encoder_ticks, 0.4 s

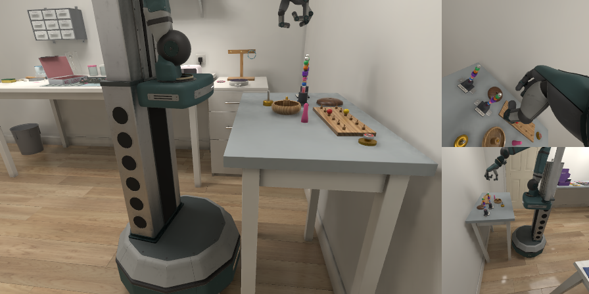R joints -16 -18 128 28 2, 448 126 1058, 7 4 -100, 97 25 8, 17, tips 17 24 106, 17 69 108, 6 43 74. Torso joints 526. Base. Camera 477 -845 1033, -27 88 -39, 96 28 -3
1870,1846,3504,2370,2066,17,17,24,106,17,69,108,6,43,74,526,0,0,2048

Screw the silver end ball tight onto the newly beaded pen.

done
